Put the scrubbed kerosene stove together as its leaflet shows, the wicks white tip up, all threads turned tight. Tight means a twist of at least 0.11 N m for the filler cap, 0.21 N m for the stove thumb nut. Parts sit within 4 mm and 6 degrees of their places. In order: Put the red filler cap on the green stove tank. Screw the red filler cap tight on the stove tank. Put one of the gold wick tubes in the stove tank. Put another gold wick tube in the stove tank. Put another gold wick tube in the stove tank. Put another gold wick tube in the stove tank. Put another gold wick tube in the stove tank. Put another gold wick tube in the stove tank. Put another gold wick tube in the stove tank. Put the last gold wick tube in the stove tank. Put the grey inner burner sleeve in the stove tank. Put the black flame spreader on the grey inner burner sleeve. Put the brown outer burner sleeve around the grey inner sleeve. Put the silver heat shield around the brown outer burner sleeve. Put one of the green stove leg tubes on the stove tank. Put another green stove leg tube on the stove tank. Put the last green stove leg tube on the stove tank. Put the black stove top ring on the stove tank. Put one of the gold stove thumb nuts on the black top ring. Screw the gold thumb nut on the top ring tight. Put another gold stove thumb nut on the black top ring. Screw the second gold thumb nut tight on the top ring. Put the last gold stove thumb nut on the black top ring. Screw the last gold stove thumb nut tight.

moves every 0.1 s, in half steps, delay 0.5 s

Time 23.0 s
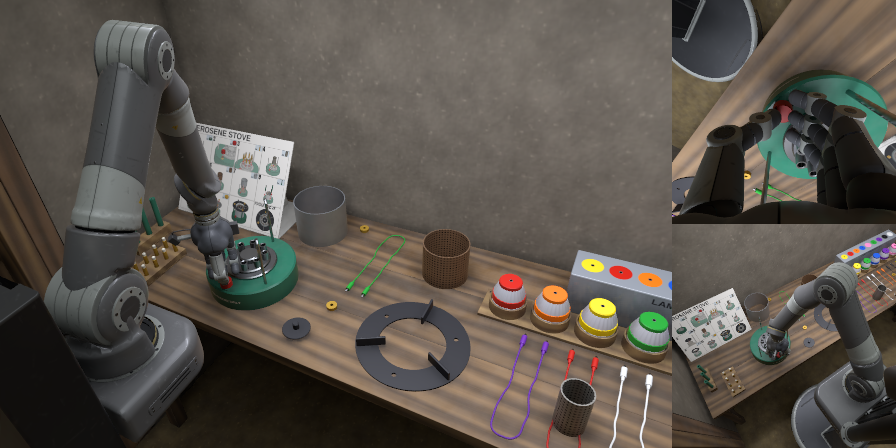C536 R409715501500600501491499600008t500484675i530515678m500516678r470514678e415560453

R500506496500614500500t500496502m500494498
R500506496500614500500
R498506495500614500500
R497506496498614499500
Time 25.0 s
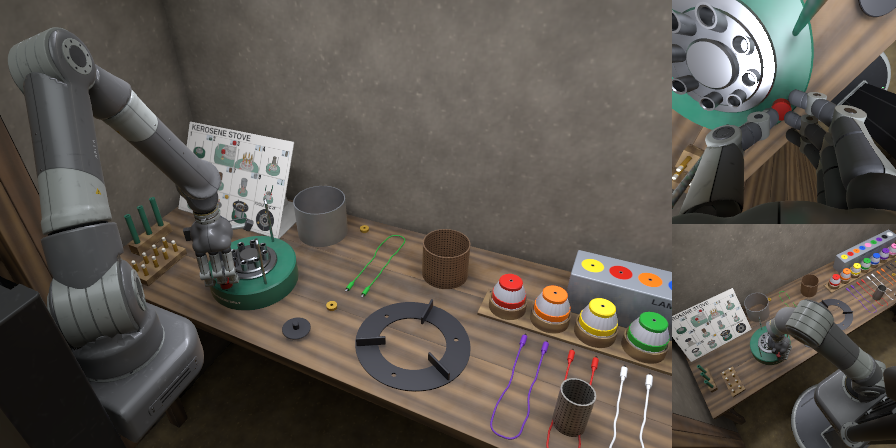C536 R410714500500600499510499401006t500481677i530514678m500510677r470514678e379562457

R502500501499398502500
R500500500499400502500
R499500502500400500500
R499502502500400500500
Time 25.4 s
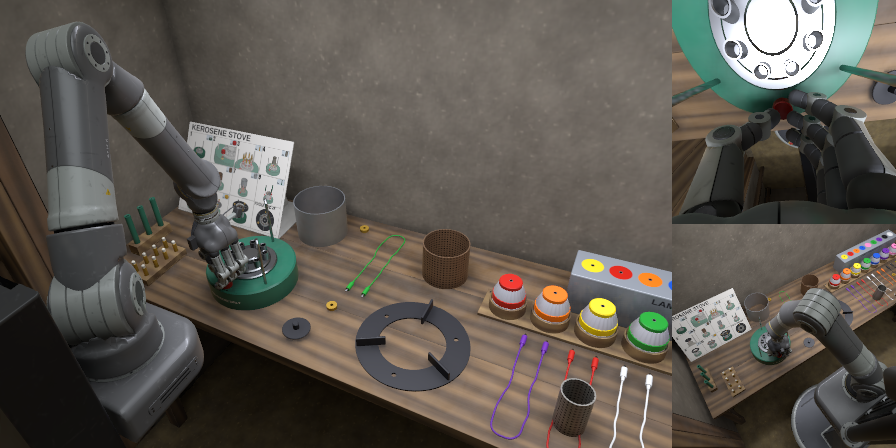C536 R410714501501600499583499444008t500483676i530514678m500514678r470514678e388560456

R500502500500400500500
R500500500500400500500
R500500500499400502500
R498502499499402502500
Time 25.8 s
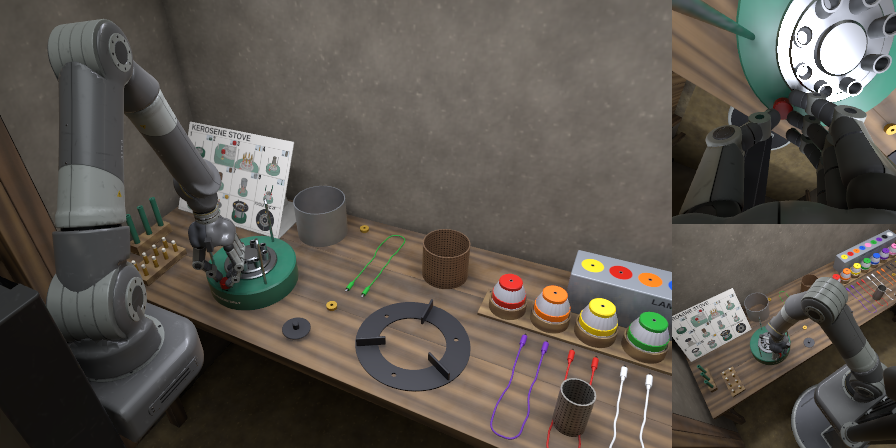C536 R410714501501600500598499518008t500483676i530515678m500514678r470514678e397558455

R500508500500434500500
R500514500500474500500
R498512499
hold
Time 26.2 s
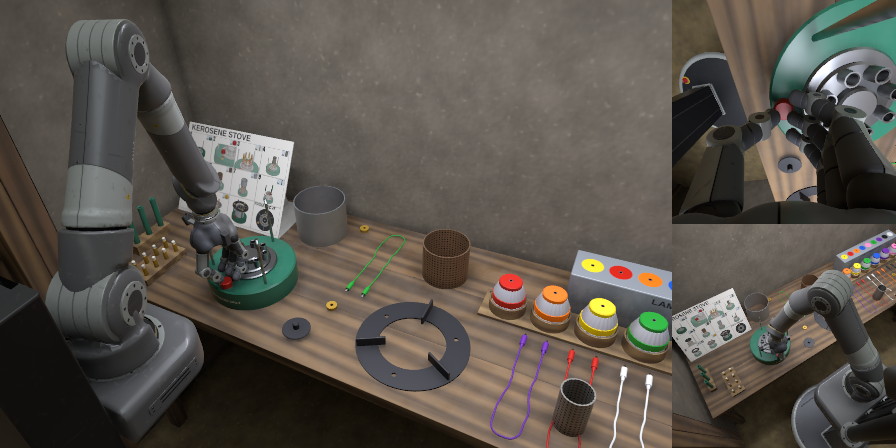C536 R410714501501600501558499582008t500483676i530515678m500514678r470515678e405558454

Rm500502502
hold
R499508497499504502500
R499510497499534502500m500503502
